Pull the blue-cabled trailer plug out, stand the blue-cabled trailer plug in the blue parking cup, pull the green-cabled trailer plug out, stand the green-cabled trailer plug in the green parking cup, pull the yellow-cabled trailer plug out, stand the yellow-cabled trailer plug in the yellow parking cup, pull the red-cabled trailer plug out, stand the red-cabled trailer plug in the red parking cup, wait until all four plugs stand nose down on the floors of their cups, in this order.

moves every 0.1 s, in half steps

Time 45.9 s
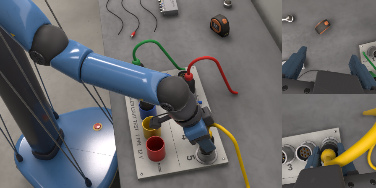C549 R523712388537593505514500401037e430644419 L532674516523597494473500404094e448653537

R497480500500500497500
R513478504499500504500
R500480503499500499500
R486480498501500490500
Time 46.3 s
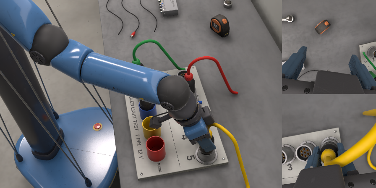C549 R523712389537593505514500401037e430644419 L532674516523597494473500404094e448652537

R497480500501500496500
R513478504499500504500
R500480503500500500500
R486480498501500490500
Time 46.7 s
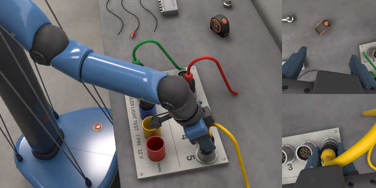C549 R523712389537593505514500401037e430644419 L532674516523597494473500404094e448652537

R497480500501500496500
R513478504499500504500
R500480503499500499500
R486480498501500490500
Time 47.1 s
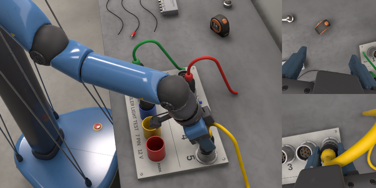C549 R523712389537593505514500401037e430644419 L532674516523597494473500404094e448652537

R497480500501500496500
R513478504499500504500
R500480503499500499500
R486480498501500490500
